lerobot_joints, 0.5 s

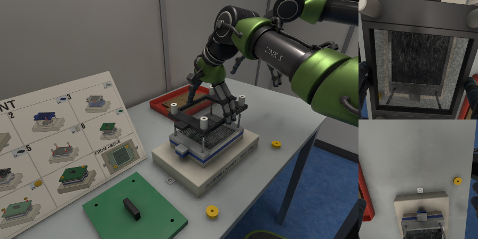R joints -2 -34 133 -16 -63 -155, 312 -240 200, 0 0 -100, -94 35 0, 126, tips 0 -85 139, 12 84 140, -12 84 140. L joints -40 -8 110 -14 -65 -158, 396 -15 172, 0 0 -100, 94 -34 0, 126, tips 0 77 144, 12 -77 145, -12 -77 145. Torso joints 845. Base. Camera 223 491 467, 40 -75 -53, -89 -45 -4
{"right_j1.pos": -2.2, "right_j2.pos": -33.9, "right_j3.pos": 133.3, "right_j4.pos": -16.4, "right_j5.pos": -62.7, "right_j6.pos": -154.5, "right_grip.pos": 100, "right_thumb_x.pos": 0.0, "right_thumb_y.pos": -85.4, "right_thumb_z.pos": 139.2, "right_index_x.pos": 11.5, "right_index_y.pos": 83.9, "right_index_z.pos": 140.4, "right_middle_x.pos": -11.5, "right_middle_y.pos": 84.1, "right_middle_z.pos": 140.5, "left_j1.pos": -40.2, "left_j2.pos": -8.1, "left_j3.pos": 110.3, "left_j4.pos": -13.9, "left_j5.pos": -64.7, "left_j6.pos": -158.1, "left_grip.pos": 100, "left_thumb_x.pos": 0.0, "left_thumb_y.pos": 76.8, "left_thumb_z.pos": 144.0, "left_index_x.pos": 11.5, "left_index_y.pos": -76.6, "left_index_z.pos": 144.9, "left_middle_x.pos": -11.5, "left_middle_y.pos": -76.6, "left_middle_z.pos": 144.9, "t1.pos": 845.0, "forward.pos": 0.0, "left.pos": 0.0, "turn_left.pos": 0.0}

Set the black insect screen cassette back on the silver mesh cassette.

{"right_j1.pos": -2.2, "right_j2.pos": -33.9, "right_j3.pos": 133.3, "right_j4.pos": -16.4, "right_j5.pos": -62.7, "right_j6.pos": -154.5, "right_grip.pos": 100, "right_thumb_x.pos": 0.0, "right_thumb_y.pos": -85.7, "right_thumb_z.pos": 138.7, "right_index_x.pos": 11.5, "right_index_y.pos": 83.7, "right_index_z.pos": 140.1, "right_middle_x.pos": -11.5, "right_middle_y.pos": 83.7, "right_middle_z.pos": 140.8, "left_j1.pos": -40.2, "left_j2.pos": -8.3, "left_j3.pos": 107.5, "left_j4.pos": -14.3, "left_j5.pos": -61.8, "left_j6.pos": -157.2, "left_grip.pos": 97, "left_thumb_x.pos": 0.0, "left_thumb_y.pos": 47.6, "left_thumb_z.pos": 151.3, "left_index_x.pos": 11.5, "left_index_y.pos": -49.9, "left_index_z.pos": 151.8, "left_middle_x.pos": -11.5, "left_middle_y.pos": -51.0, "left_middle_z.pos": 151.8, "t1.pos": 845.1, "forward.pos": 0.0, "left.pos": 0.2, "turn_left.pos": 0.0}
